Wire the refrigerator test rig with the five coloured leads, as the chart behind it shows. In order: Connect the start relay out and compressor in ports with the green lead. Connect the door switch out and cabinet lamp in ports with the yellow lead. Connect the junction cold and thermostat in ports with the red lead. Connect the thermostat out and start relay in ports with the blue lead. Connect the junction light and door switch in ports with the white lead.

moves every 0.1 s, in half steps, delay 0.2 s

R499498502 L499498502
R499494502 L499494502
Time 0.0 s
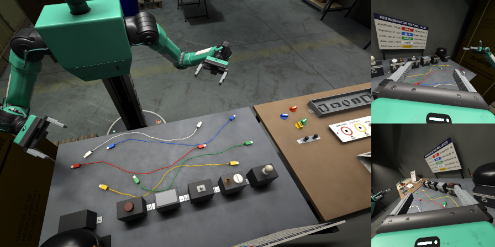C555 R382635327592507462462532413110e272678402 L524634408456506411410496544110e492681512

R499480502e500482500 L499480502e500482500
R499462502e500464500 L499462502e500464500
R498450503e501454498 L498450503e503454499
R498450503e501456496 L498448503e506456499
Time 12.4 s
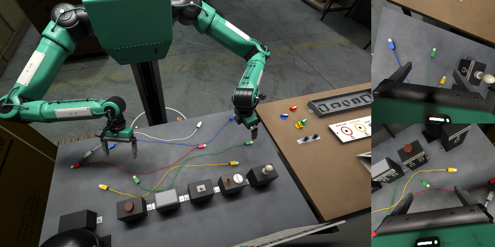C555 R429670328494587450401500511110e340626360 L573672364535594499526490404110e591628450

L527490507512518484500
L519492505509514488500
L511494505506508493500
L505496503503504497500
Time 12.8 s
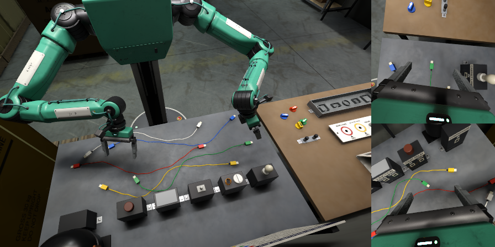C555 R428670328494587450401500511110e340626360 L581670365548588502509498400110e592625449

hold
hold
hold
hold
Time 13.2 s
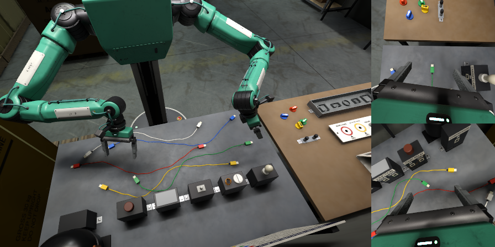C555 R428670328494587450401500511110e340626360 L582670366550587503506500400110e592624449

hold
L495496503
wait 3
R500500502500506500460 L500498502500498500460
R500500500500514500460 L500500502500498500460
R503504497500526500460 L498504501500498500460
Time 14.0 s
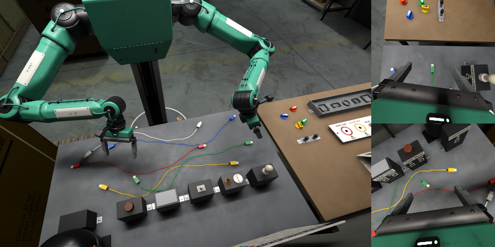C555 R428670328494587450401500512108e340626360 L582670366550587503506500400110e592624449

R503506497502534500460 L498506501500498498460
R503508495502536499477 L500508500500498498468
R503510495502538499500 L500508500
R503510495502538499500 L498510501500498500500
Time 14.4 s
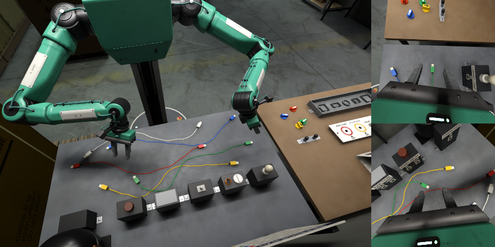C555 R429671328484587454405500531034e347630358 L582671366550586504508500400035e592625448

R505510495500536500500e538504489 L498510501
R506510493500536500500e536482478 L498508501500498498500
R504510493502538499500e533470473 L498508500
R503510495502538499500e531468475 L498508500498498500500
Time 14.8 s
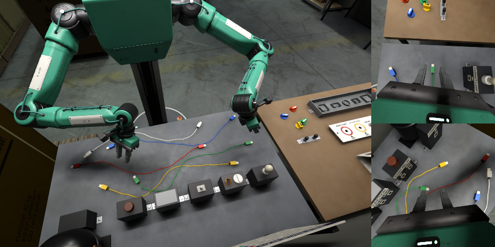C555 R431674326473588460417500556034e355631356 L582674366550586505509500400034e591626448

R503510495500538498500e531466477 L500508502498496500500
R505510495500536498500e530466479 L500508502
R506510493500536498500e528466480 L498510501500498498500
R504510493500538498500e530466481 L498508501500498498500
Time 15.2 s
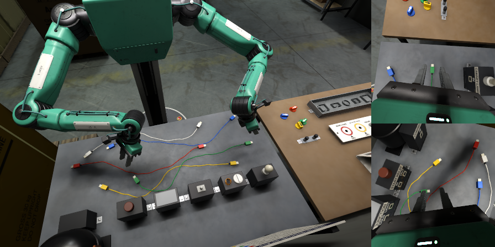C555 R432676324464588470437500578034e361624351 L582676365551586505511500401034e591627448

R504508493502538499500e527464482 L498508501
R503508495501536496500e527464484 L500508502500498500500
R505510495501536496500e529464484 L498510501500496500500
R503510495500538498500e528468486 L498510500
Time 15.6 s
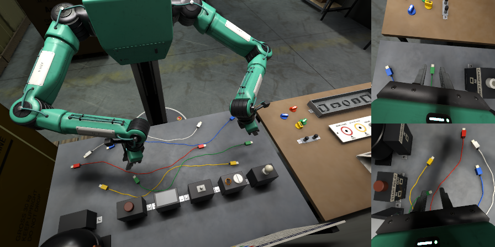C555 R434678322458589482461500592034e367616347 L582678365551586506512500401034e590628447

R503510495500538498500e527484492 L498508500500498498500
R505510495500536498500e521502499 L498508500500498498500
R505510495500536498500e518512502 L498508501
R505510495499536496500 L498508501500498500500
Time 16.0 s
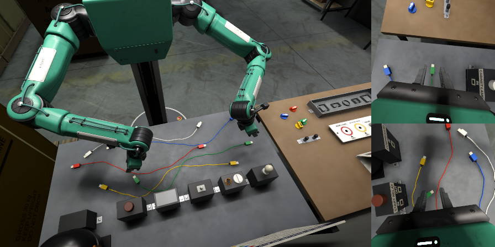C555 R435681321456590495488500599034e372612345 L582681365552585508514500401034e589630447

R506510493499538498500 L498508501
R506510493500538498500 L498510501500498498500
R506510493499536498500 L500510500499496498500
R505510495499536498500 L498508500
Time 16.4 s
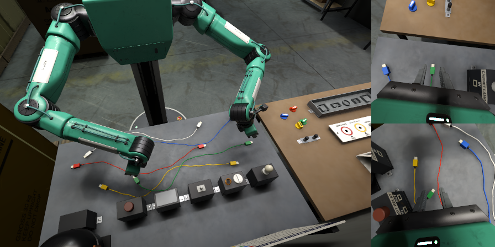C555 R437683319458590507516500599034e375615346 L582683365552585509516500401034e589631446

R505510495499538498500 L498508501500498500500
R505510495499538498500 L498508501500498498500
R505512495499536498500 L498510501500498498500
R506516493499536498500 L498516501500498500500
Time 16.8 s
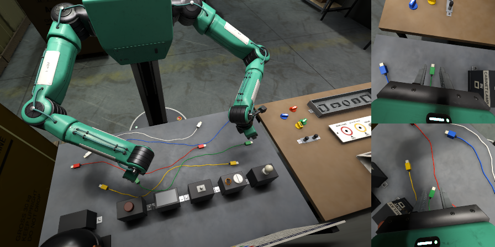C555 R438686318462591518543500590034e377619347 L582686365552585510518500402034e588632446

R505522495499538498500e511512505 L498522501500498500500
R505528497499536498500 L498528501500498498500
R500530498499532498500 L498530501500498498500
R498526500499522498500 L498524500500498500500
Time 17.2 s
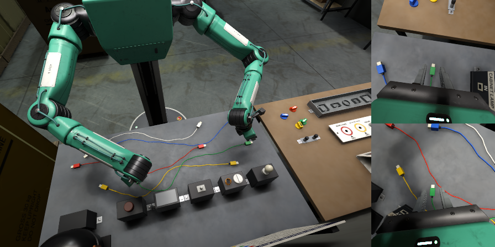C555 R440690316470591527566500575034e379622348 L582690365553584511519500402034e587634445

R498518501498510500500 L498516501
R500508502498504500500
hold
R498498501
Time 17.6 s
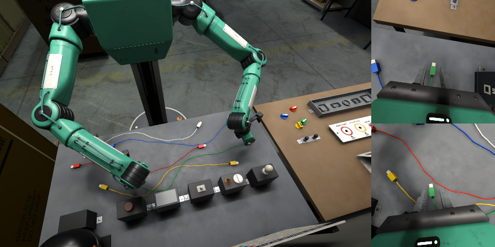C555 R440696316474592530576500565034e379625349 L582696365553584511521501402034e585635445

L498498500
hold
L498498501
R496504501 L498504501
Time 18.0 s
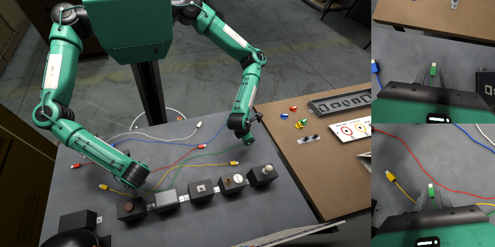C555 R440696316474592530576500565034e379625349 L582696365553584511520500402034e585635445

R494514499 L494516499
R493524496 L491530496
R491530496 L491542494
R493532496500502498500 L493542494
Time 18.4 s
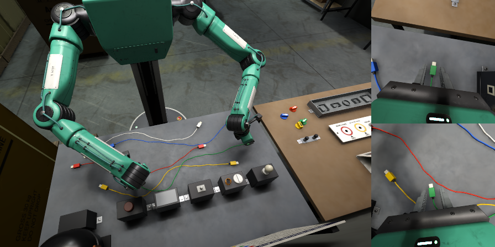C555 R440699315474592530576500565034e379626350 L582700364552584511520500402034e584637444

R496530499 L495534497498500500500
R498520501500500500500 L496520499
R499510504 L498508501
L498508501
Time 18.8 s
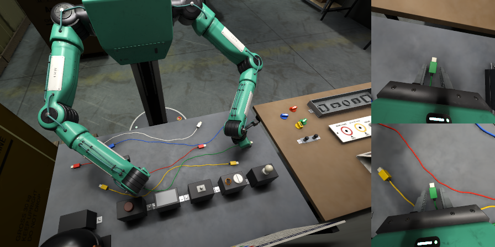C555 R439705315475592530577500564034e381629351 L581707363553584511521500402034e582640443

hold
hold
R498498500500500500466 L498508501500500500466
hold
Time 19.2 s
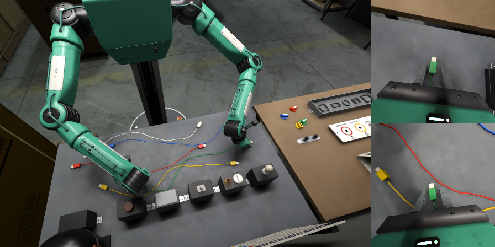C555 R439706315475592530576500564034e381629351 L581707363553584511521500402034e582640442

hold
hold
hold
hold
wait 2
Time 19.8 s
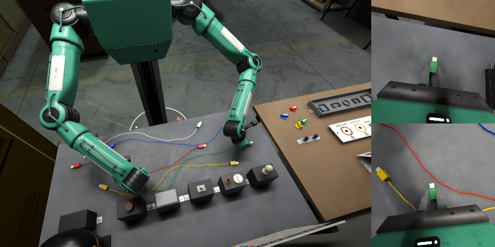C555 R439706315475592530576500564017e381629351 L581707363554584511521500402017e581640442

R500480502 L500486502
R500458502500498500500 L498462501500502502500
R494434499500490500500e487466485 L490428498498506500500
R490420500500480500500 L475410494500512500500
R483428496500470500500 L458416486500518500500
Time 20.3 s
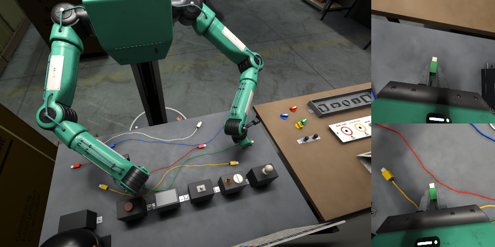C555 R439698314474592529574500567017e379625349 L580700362553584510519500402017e584638443

R477448494500464500500 L442438477500520500500
R472472489500462500500 L429468472500520500500
R470490488502462500500 L421488468500522500500
R470498488502462500500 L419498468500522498500
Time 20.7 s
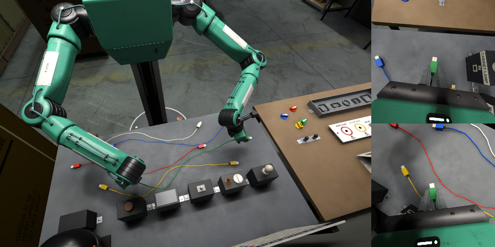C555 R434686313468592521555500583017e374619347 L569686358554584502504500400017e583636439

R468498488500462500500 L419498470500522500500
R469498490500462500500 L419498470500522500500
R469498490500462500500 L419498470500522500500
R470498488500462500500e480484497 L419498470500522500500
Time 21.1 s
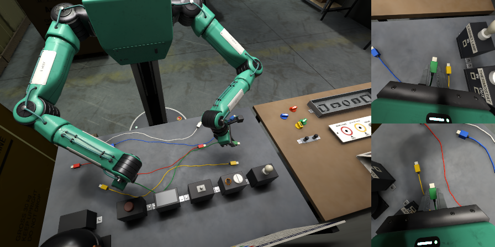C555 R428686310463592512529499596017e369616347 L552686351554584493488500401017e577639430

R470498488500464500500e478482499 L419498468498522500500
R470498488500464500500 L419500470500522500500
R472498489500462500500 L419498470500522500500
R471498491500462500500 L419498470500522502500
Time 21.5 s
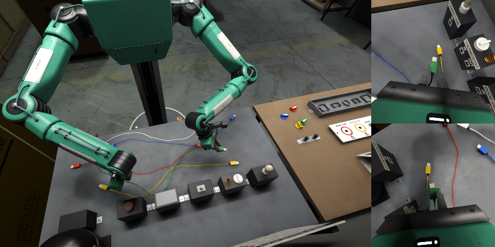C555 R422686307461592501502499600017e363613347 L534686344552584485472500404017e569641421

R471498491498462500500 L421498470500522502500
R470498488500462500500 L421498470500522500500
R472498489500462500500 L419498470498522500500
R472498489500462500500 L419498470498522500500
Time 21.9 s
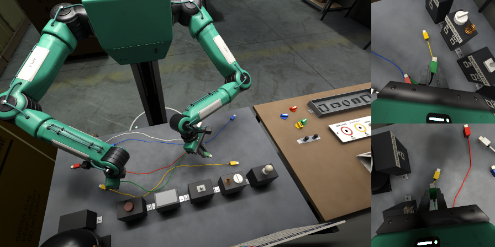C555 R416686305462592490473500596017e356610348 L517686337549584476456500410017e559643412

R469498490500462500500 L421498470500522500500
R471496491500464500500 L421496470500522502500
R474498489500464500500 L421498470500522502500
R474498489500462500500e467482508 L421500470500522500500
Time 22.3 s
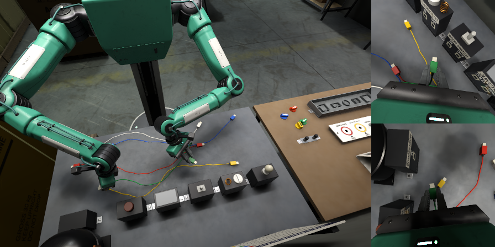C555 R409686302467592480447500585017e348608350 L500686330544584468442500418017e549643404

R472498489500462500500 L421498468500522500500
R471498491500462500500 L421496470498522500500
R473496491500462500500 L421498470498522501500
R473496491498462500500 L421498470500522502500
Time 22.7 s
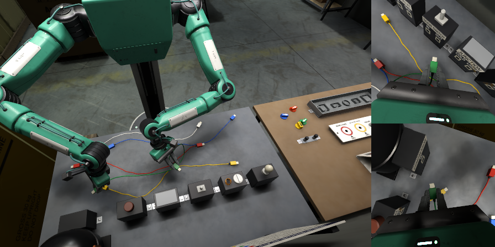C555 R403686299474592471425500567017e339605352 L483686323539584462430500429017e538642396

R474498489500464500500 L423496471500522500500
R474498489500462500500 L421496470500522500500
R473498491500462500500 L421498470500522502500
R473498491500462500500 L422498473498522501500
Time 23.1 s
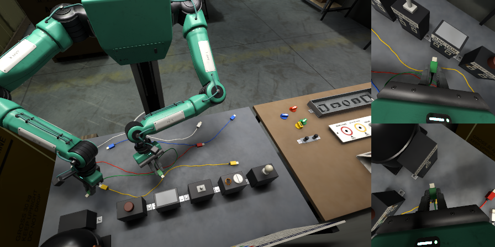C555 R397686297483592465410500543017e331602357 L465686316532584456419500441017e526640390

R473496491500462500500 L422498473498522500500
R475496492500464500500 L423498471500522500500
R476498490500464500500 L423500471500522500500
R477506486498462500500 L427506470500522502500
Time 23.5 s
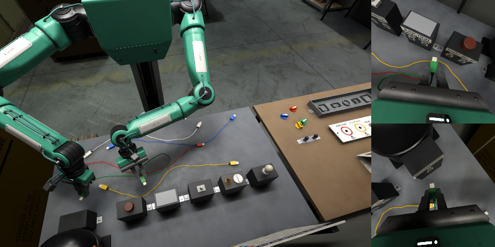C555 R391686294494592462401500516017e323600361 L448686309525584451411500455017e513637386

R479516485498462500500e485494511 L433514469500522502500
R485528484500464500500 L450526469500522502500
R492530484500468500500 L467534473498520500500
R497530489500478502500 L488530483498514500500
